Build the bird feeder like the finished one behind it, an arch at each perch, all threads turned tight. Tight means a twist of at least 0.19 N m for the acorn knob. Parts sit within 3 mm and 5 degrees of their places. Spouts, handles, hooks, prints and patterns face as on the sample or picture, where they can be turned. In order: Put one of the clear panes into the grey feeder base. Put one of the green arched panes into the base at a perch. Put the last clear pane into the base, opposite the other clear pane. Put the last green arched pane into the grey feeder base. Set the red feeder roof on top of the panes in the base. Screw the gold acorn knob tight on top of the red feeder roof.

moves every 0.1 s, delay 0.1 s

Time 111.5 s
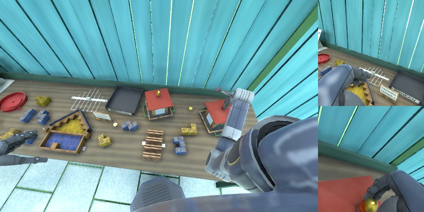C554 R603658364499600500564500577016t514530624i524562625m507561625r490542556l479541551e558631274 L393611287546573551562514423096t515512623i521394624m504394625r487393622l472396602e437633225 E482554

R499499500499552499500
R499499500499553499500
R500499499500553500500
R500499499500553500500
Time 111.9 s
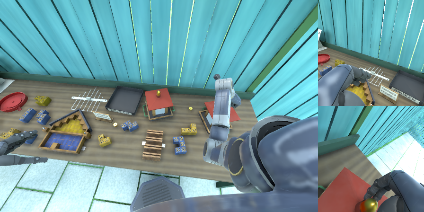C554 R603658364500600500600500508016t515530624i524562625m506561625r490543556l478542551e557628285 L393611287546573551562514423096t515512623i521394624m504394625r487393622l472396602e437633225 E482554

R500499500500553500500
R500499500500553500500
R500499499500553500500
R500499499500542500500
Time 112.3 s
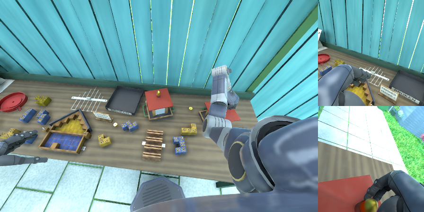C554 R603658364500600500574500433016t514530624i524562625m506561625r490543556l478542551e557617305 L393611287546573551562514423096t515512623i521394624m504394625r487393622l472396602e437633225 E482554

R500499499500521500500
hold
R500498499
hold
